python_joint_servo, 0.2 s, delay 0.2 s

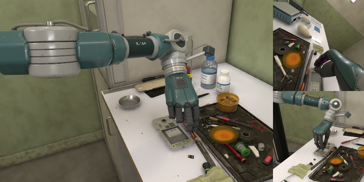R joints 89 25 -107 48 64 -102 129, 666 -332 58, 2 -14 -99, -28 -95 13, 0, tips 15 41 124, 24 56 126, 6 53 125, -10 41 62, -21 40 56. Torso joints 581. Camera 398 -757 447, 26 83 -49, 94 -33 -8
arm.servo_j([1.551, 0.443, -1.864, 0.832, 1.120, -1.783, 2.254])
arm.gripper.move(0.000)
arm.move_thumb(0.015, 0.041, 0.124)
arm.move_index(0.024, 0.056, 0.126)
arm.move_middle(0.006, 0.053, 0.125)
arm.move_ring(-0.010, 0.041, 0.062)
arm.move_little(-0.021, 0.040, 0.056)
torso.move(0.581)

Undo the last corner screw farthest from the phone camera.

arm.servo_j([1.593, 0.622, -1.894, 1.188, 0.995, -1.622, 2.121])
arm.move_thumb(0.015, 0.045, 0.123)
arm.move_index(0.023, 0.051, 0.124)
arm.move_middle(0.006, 0.054, 0.125)
